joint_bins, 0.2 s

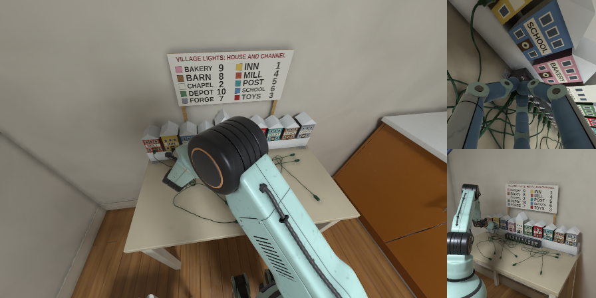R joints -38 40 101 68 -47 24, 587 288 924, 85 -13 -50, 11 -90 42, 1, tips 0 -12 145, 1 0 141, -11 7 146. Torso joints 253. Base. Camera 54 198 1503, 69 -10 -71, -14 -99 0

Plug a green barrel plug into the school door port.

137 136 115 105 145 126 11 128 128 128 128 128 128 128 127 127 128 128 128 128
